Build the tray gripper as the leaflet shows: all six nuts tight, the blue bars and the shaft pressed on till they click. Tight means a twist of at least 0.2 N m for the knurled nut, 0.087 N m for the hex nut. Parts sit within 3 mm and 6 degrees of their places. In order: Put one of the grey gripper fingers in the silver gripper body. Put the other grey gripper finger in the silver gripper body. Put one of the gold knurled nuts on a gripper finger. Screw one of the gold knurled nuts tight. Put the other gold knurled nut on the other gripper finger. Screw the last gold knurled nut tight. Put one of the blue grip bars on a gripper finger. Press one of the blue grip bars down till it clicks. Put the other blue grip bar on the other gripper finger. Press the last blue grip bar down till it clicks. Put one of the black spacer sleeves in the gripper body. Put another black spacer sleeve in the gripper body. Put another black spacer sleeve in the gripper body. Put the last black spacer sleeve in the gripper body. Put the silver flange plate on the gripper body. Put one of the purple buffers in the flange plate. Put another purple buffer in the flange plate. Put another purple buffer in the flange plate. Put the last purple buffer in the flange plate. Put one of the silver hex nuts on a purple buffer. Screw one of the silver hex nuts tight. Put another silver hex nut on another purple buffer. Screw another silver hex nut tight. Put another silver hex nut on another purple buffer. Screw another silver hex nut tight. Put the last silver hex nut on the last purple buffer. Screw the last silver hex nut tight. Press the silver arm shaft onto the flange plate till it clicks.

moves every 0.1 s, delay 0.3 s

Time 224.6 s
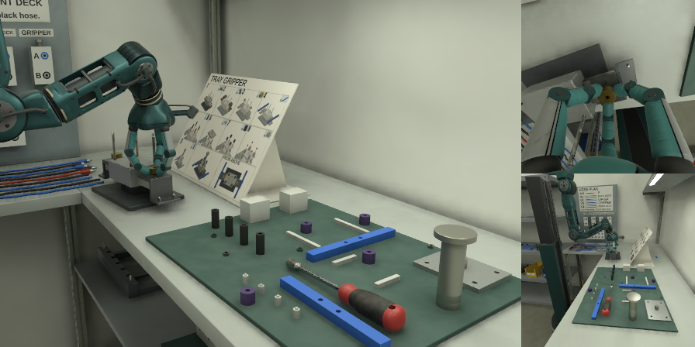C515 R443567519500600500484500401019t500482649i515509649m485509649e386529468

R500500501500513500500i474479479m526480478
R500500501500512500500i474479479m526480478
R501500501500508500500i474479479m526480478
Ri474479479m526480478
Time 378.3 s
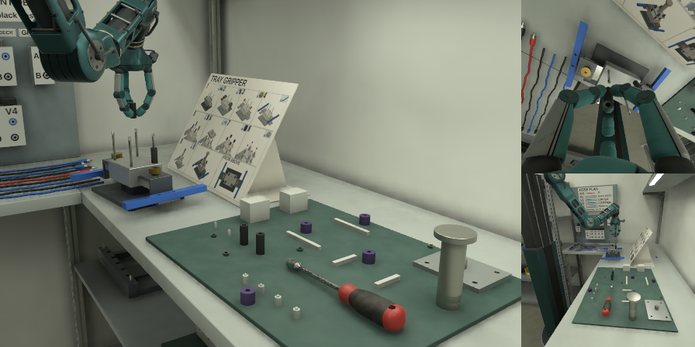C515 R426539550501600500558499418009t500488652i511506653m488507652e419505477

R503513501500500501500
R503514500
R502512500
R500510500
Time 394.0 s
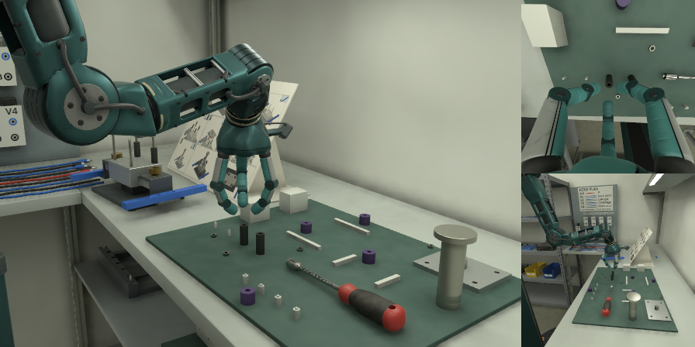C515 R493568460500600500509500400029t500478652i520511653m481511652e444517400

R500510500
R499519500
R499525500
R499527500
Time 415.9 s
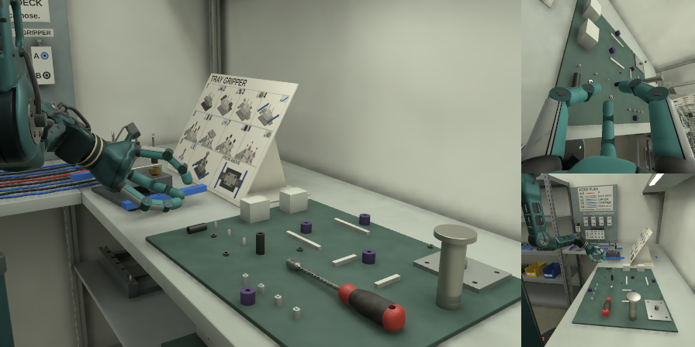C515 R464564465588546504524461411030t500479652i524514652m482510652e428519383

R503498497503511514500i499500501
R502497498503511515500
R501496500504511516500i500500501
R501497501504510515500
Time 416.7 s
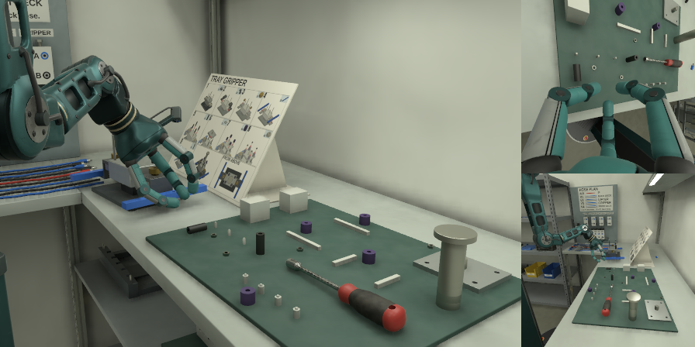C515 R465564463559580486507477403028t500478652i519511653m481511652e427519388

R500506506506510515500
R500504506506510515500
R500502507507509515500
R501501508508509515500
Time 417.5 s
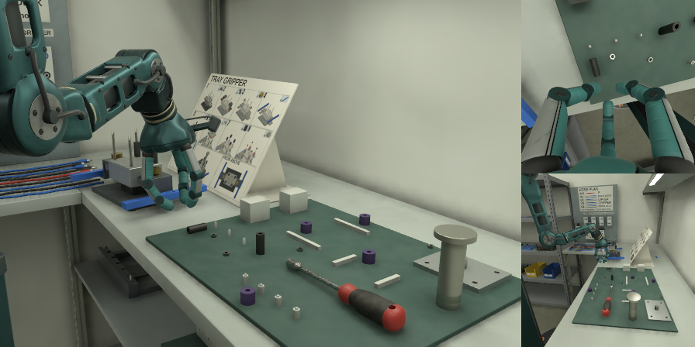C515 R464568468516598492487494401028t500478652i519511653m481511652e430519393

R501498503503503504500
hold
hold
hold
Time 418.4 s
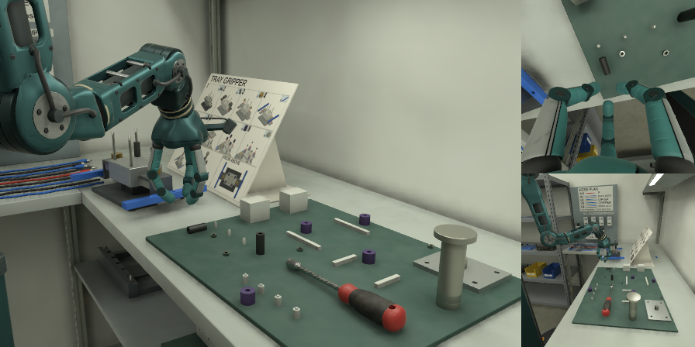C515 R465567471500600500480500402028t500478652i519511653m481511652e432519395

R504504503500480500500
R505504504500480500500
R505504503500480500500
R505503503500481500500
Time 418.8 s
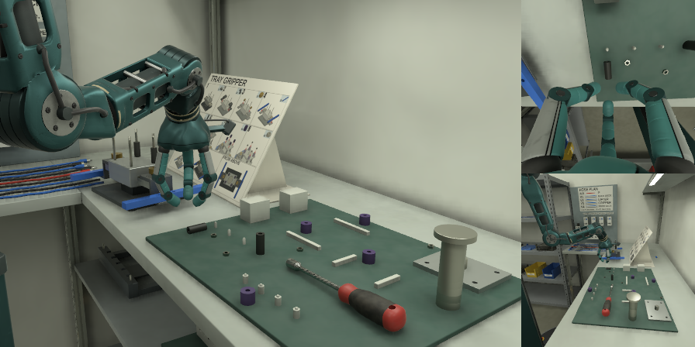C515 R466568472500600500507500400028t500478652i519511653m481511652e434518398

R504503503500481500500
R505503504500480500500
R505504503499480500500
R504504503499481500500
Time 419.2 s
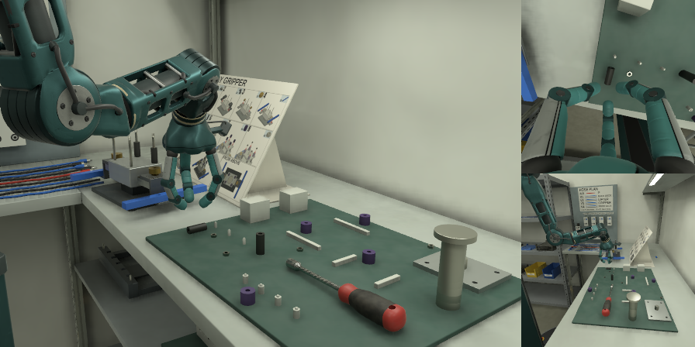C515 R468570474500600500535500406028t500478652i519511653m481511652e438517402

R504503503500481501500
R505503503500480501500
R505503504500480500500
R504504504500480500500
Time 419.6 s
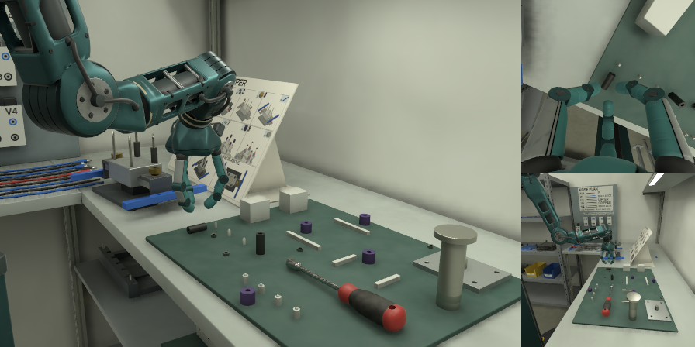C515 R470571475501600500560499420028t500478652i519511653m481511652e442515407

R504504503500481500500
R504503503500482500500
R504502503500485500500
R502502501500491500500
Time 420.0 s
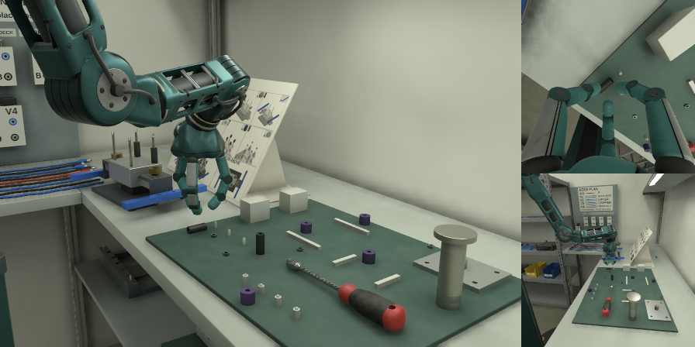C515 R472573476500600500580500440028t500478652i519511653m481511652e447513413

hold
R500500500
hold
Rt500499500i504503499m499501500
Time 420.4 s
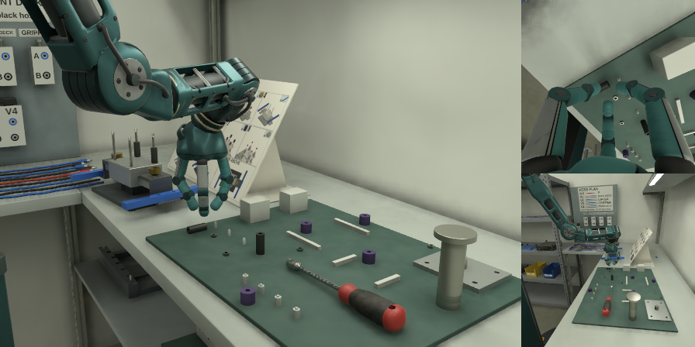C515 R474574477500600500591500458028t500478652i519511653m481511652e450510417

hold
Ri505503499
Ri506504500
Ri507504501
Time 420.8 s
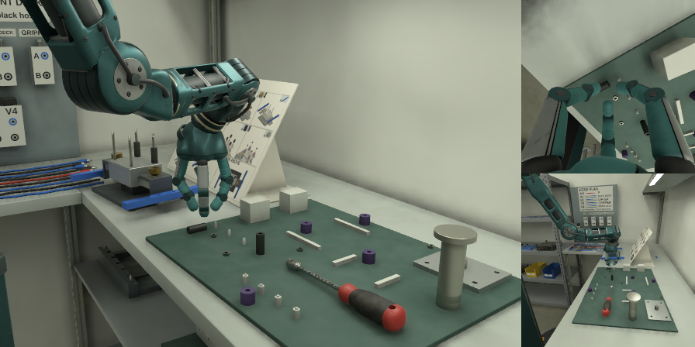C515 R474574477500600500591500458029t500478652i520511652m481511652e450510417

Ri507504501
Ri507504501
Ri507504500
Ri507504500
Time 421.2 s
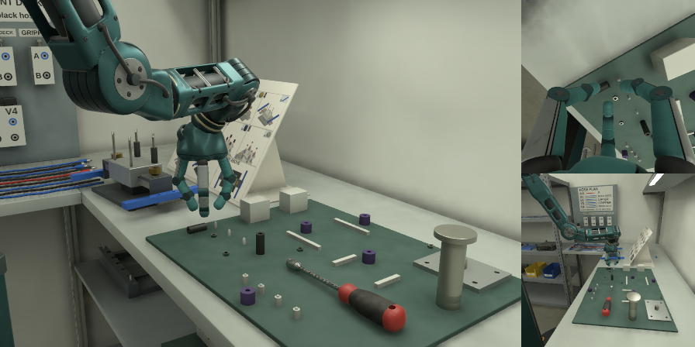C515 R474574477500600500591500458035t500477652i527515652m480512652e450510417

Ri506503500
hold
hold
hold
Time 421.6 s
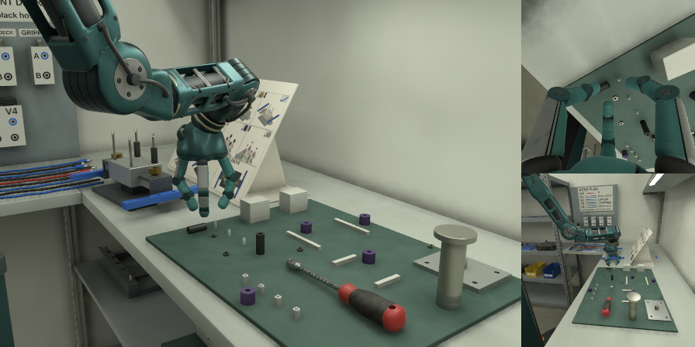C515 R474574477500600500591500458041t500477652i535520652m480512652e450510417

R500506500
R500513500
R500517500499499500500
R500516500
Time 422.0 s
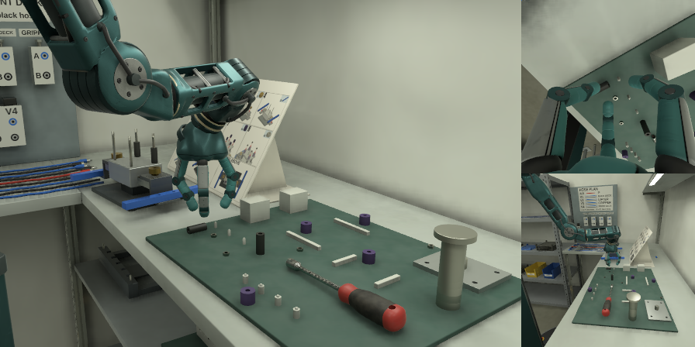C515 R474574477500600500591500458044t500477652i538522653m480512652e450510417

R500513500
R500510500
R500505500
hold
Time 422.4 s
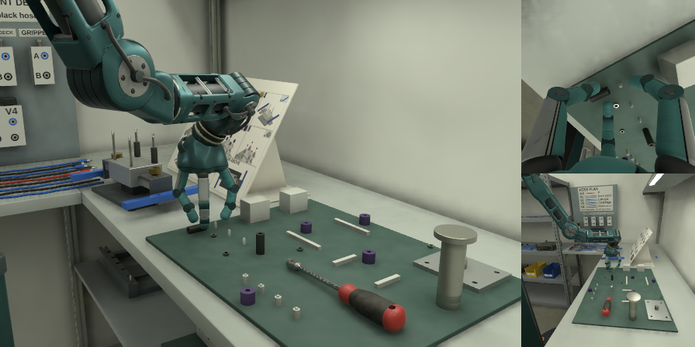C515 R474581477500600499591499459044t500477652i538522653m480512652e451509419

Ri501501500
hold
Rt500505501m504498500
Rt500507500m506497499
Rt500507500m506496499
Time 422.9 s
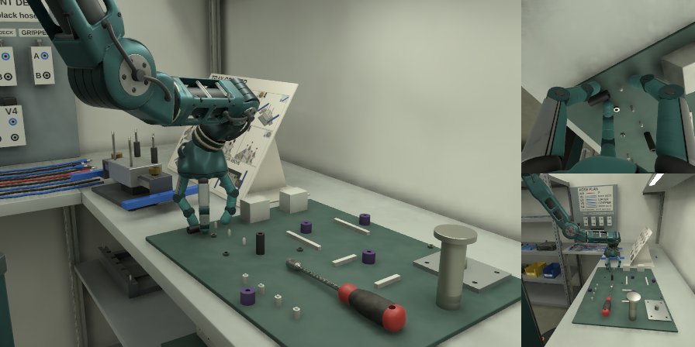C515 R474582477501600499591499459044t500477652i538522652m480512652e451509419

Rt500507500m507496498
Rt500507500m507496498
Rt500507500m507496498
Rt500508498
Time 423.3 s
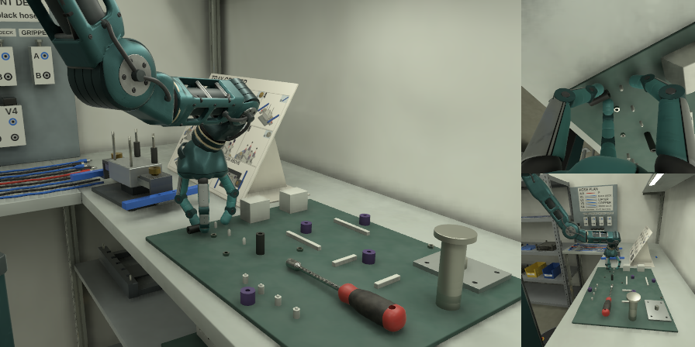C515 R474582477500600499591499459036t500484652i539522652m485509652e451509419

Rt500509497
hold
Rm507496496
Rt500507498m508495496
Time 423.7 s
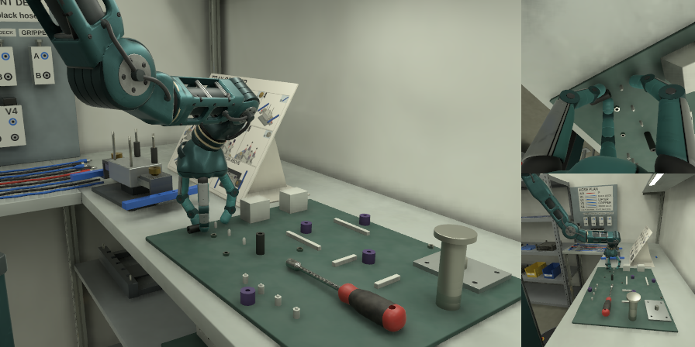C515 R473582477500600500591500459033t500486654i539522652m486508652e451509419

Rt500506498
hold
R500501500
R500493500
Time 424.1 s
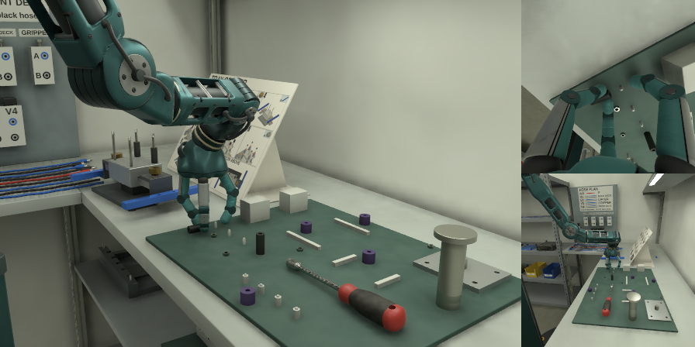C515 R473582478500600499591500459033t500488654i539522652m485508652e451509419

R501483501501500500500
R500473501503499500500
R499472500505497500500t500507498
R498484500509494499500t500508498
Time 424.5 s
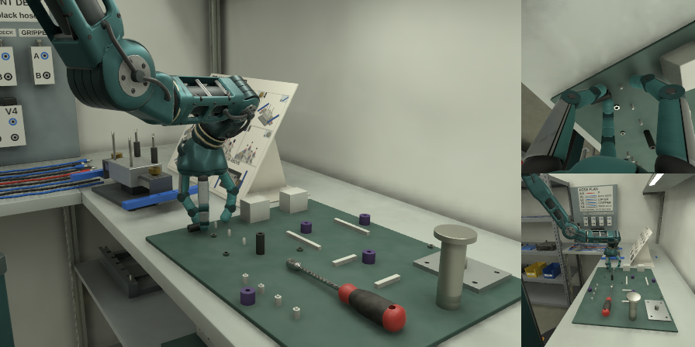C515 R474580478500600499591499459033t500487654i539522652m485508652e451509419

R498498501514492498500
R498506502516491498500t500508497
R498506503517491498500t500508497
R497504503517492497500t500504499
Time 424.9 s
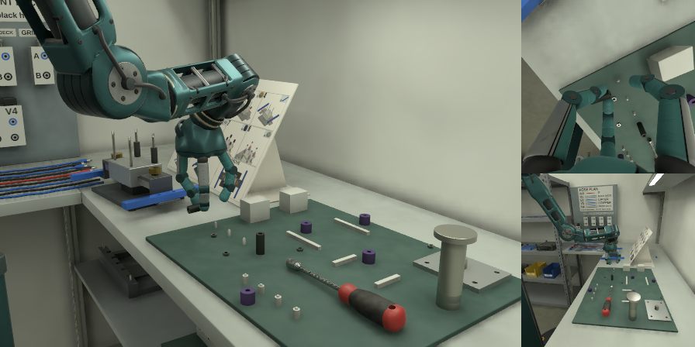C515 R473572478501600510593502465033t500488655i539522652m485508652e449511415

R497502502517493496500
R497500501517493495500
R497498501517493495500
R496496501517493494500
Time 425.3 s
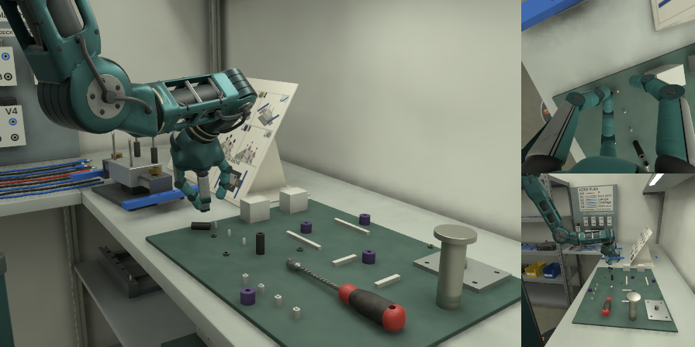C515 R472574480502594534597506477024t500495653i539522652m491505650e445515408

R496495500517494493500
R496496499517494493500
R496496499517495493500
R496499499517495492500
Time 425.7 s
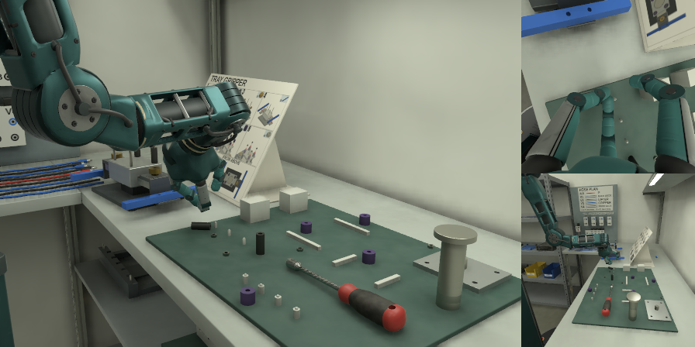C515 R471572481505583556599502488024t500495653i539522652m491505650e440517401

R496502497516496491500
R497503495516497490500
R496503494516498489500
R496502493515498489500
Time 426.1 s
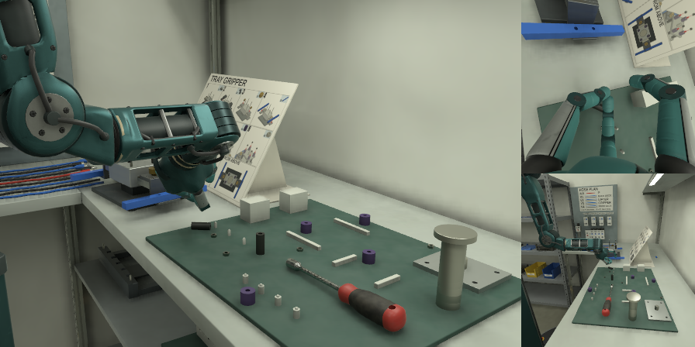C515 R469571481509566575600493495024t500495653i539522652m491505650e435519394

R496502491515498488500
R496502489514499487500
R495502488513500486500
R494502486512501485500
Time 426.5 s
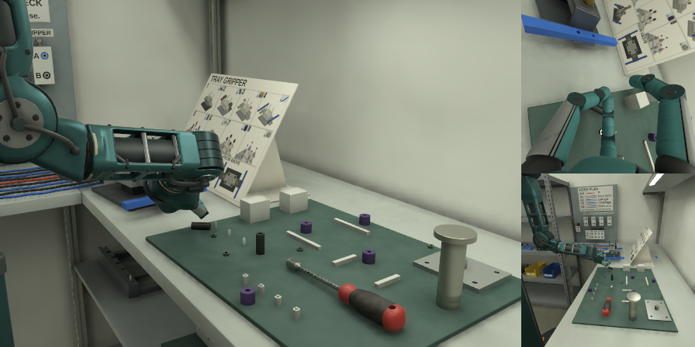C515 R468571479515546587598478495024t500495653i539522652m491505650e429519388

R493502485511501485500
R494501486508501487500
R496501490506501490500
R498501495
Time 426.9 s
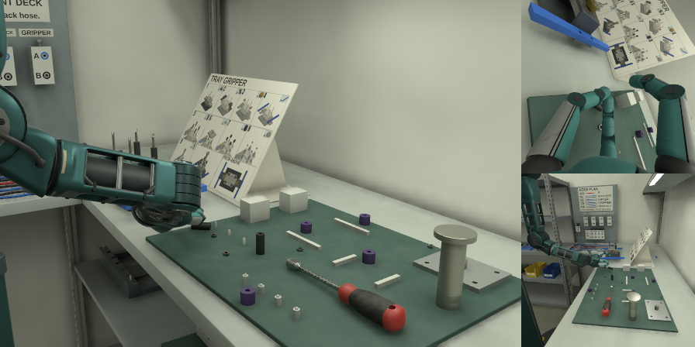C515 R466571474522526594591460490024t500495653i539522652m491505650e423519384

hold
R500500500
hold
R500498500t500491500i484491501m491505503
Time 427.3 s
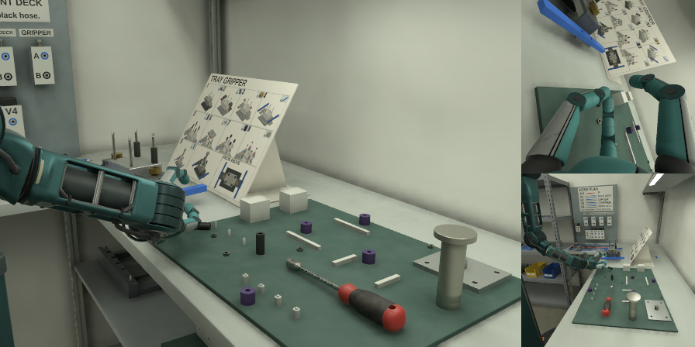C515 R465571470525516595586451486024t500495653i539522652m491505650e419519381

R500491500t500483499i483490500m487508502
R501483501t500478499i490494499m483510502
R504482503497502504500t500476500i503502499m482510501
R508486506493503509500t500482500i508505500m486508501
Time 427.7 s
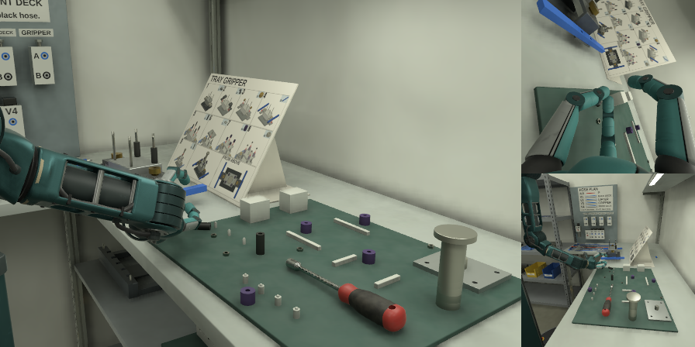C515 R465571470525516595586451486024t500491653i533519653m488507651e419519381

R510493508491504512500
R512498509490505514500
R512501509489506514500
R511501507489506513500
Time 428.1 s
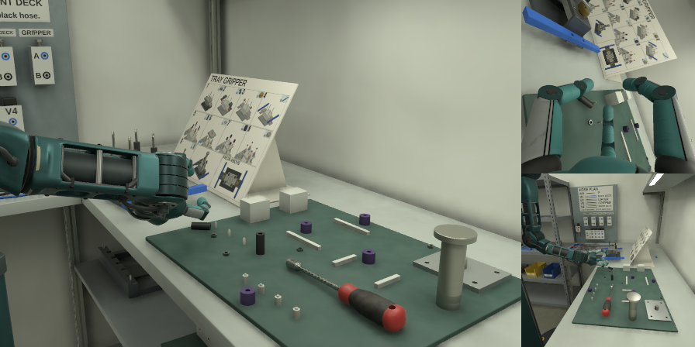C515 R467565472526525593589457486055t500464653i531518652m469518653e417518380

R509500506489507513500
R509500504488507513500
R509499504488508512500
R508498503488508511500
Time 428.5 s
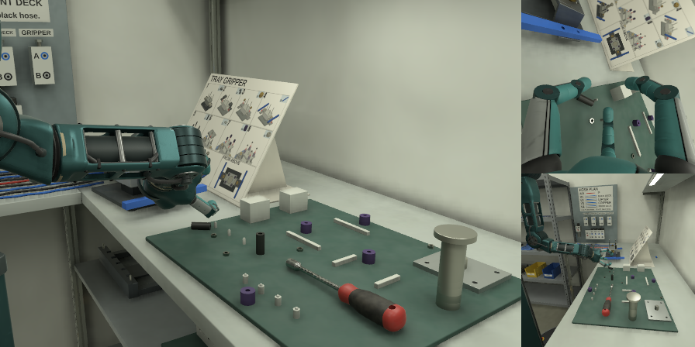C515 R472565475527544586595473483059t500462652i533519653m467519653e422519382

R507497502489509511500
R506497501489510511500
R506496500489510511500
R505497499489511511500
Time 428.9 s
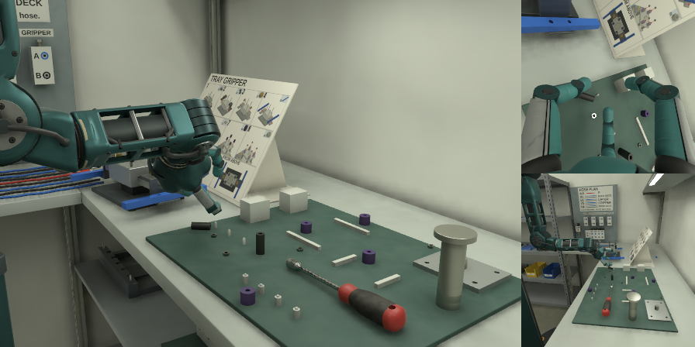C515 R475565476527562574596486476060t500462652i533519653m467519653e426519386

R505500499489511510500
R504504500489511510500
R504506500489512510500
R503508500489512510500
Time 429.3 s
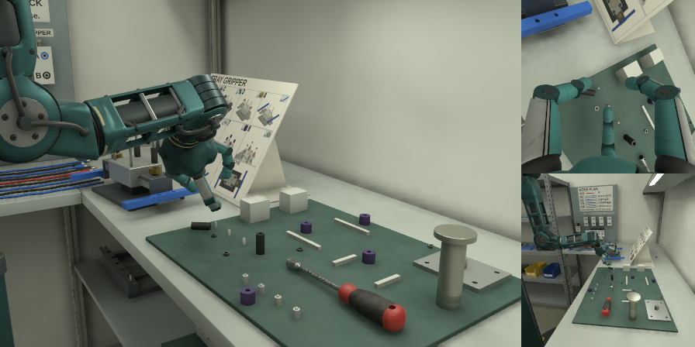C515 R477565475527577558593496463060t500462652i533519653m467519653e430519389

R502508501490512509500
R501508501490512509500
R501506501490513509500
R500505501491513509500
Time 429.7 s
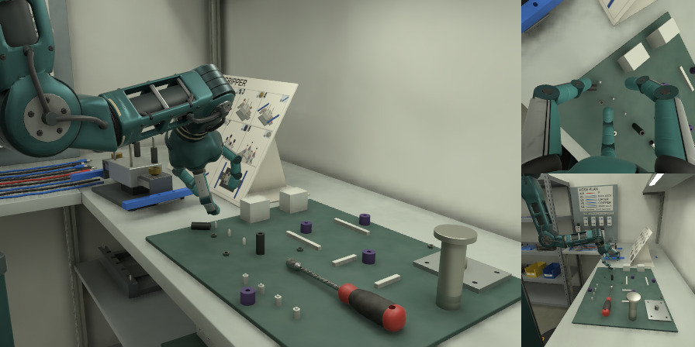C515 R479568475523588541585502448060t500462652i533519653m467519653e434519394

R499504502491513509500
R498504502491514509500
R498503502491514509500
R497501503491514508500
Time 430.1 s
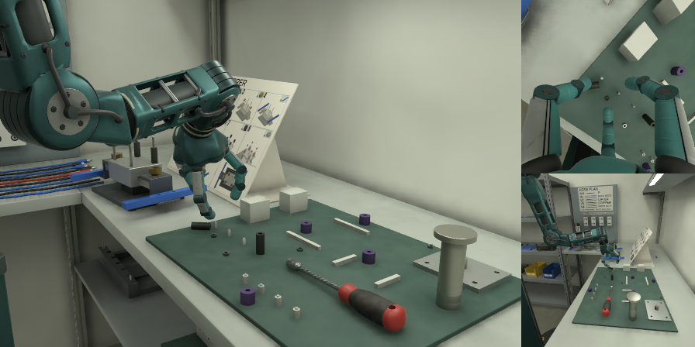C515 R479571475517595525574504433060t500462652i533519653m467519653e438518398

R496500504491514508500
R495499505492514508500
R496499505494511506500
R497499503495508504500
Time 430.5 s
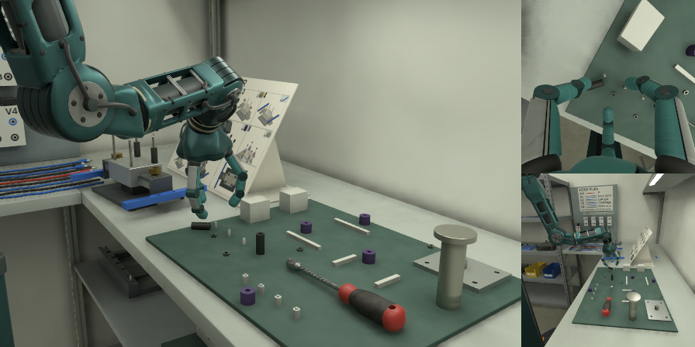C515 R477572475508599509558503419060t500462652i533519653m467519653e441516404

R498499501497505503500
hold
hold
R500500500
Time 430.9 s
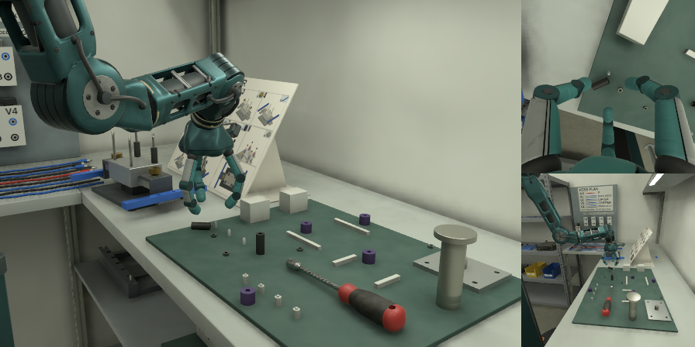C515 R476571477501600500545499411060t500462652i533519653m467519653e443515408

Rt500509500i504502500m506497500
Rt500507501m504497501
Rt500507501m504497501
Rt500508500m505497501
Rt500509499m506497500
